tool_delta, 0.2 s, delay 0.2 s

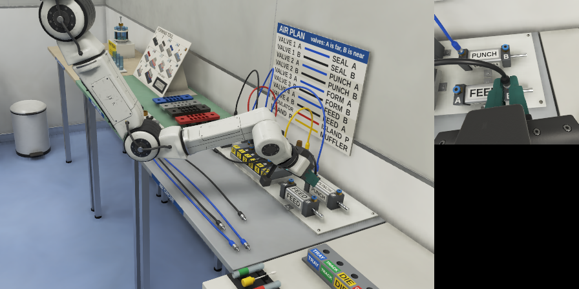R 304 636 1168, 65 68 34, 52 -8 -85, 12. Base. Camera 1615, 2 42 91, 100 -5 0

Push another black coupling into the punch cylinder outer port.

R552505578501502510488 B500500500
